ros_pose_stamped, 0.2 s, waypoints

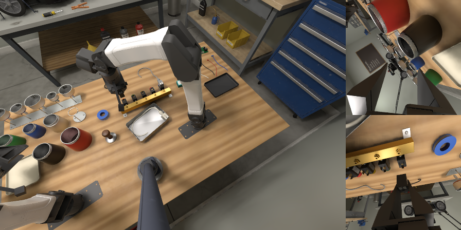R 365 -59 918, 46 -5 -89, 11 99 1, 21. L 302 356 931, 72 -53 -45, 13 74 -66, 75. Camera -107 -36 1446, 39 -27 -88, -56 -83 0
right_pose: {position: {x: 0.3653, y: -0.0592, z: 0.9177}, orientation: {x: 0.057, y: 0.969, z: -0.010, w: 0.239}}
right_gripper: {position: 0.0205}
left_pose: {position: {x: 0.3022, y: 0.3558, z: 0.9313}, orientation: {x: -0.087, y: 0.848, z: -0.352, w: 0.388}}
left_gripper: {position: 0.0750}

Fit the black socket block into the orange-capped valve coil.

right_pose: {position: {x: 0.3639, y: -0.0537, z: 0.9043}, orientation: {x: 0.055, y: 0.971, z: -0.016, w: 0.232}}
right_gripper: {position: 0.0105}
left_pose: {position: {x: 0.3022, y: 0.3557, z: 0.9313}, orientation: {x: -0.087, y: 0.848, z: -0.352, w: 0.388}}
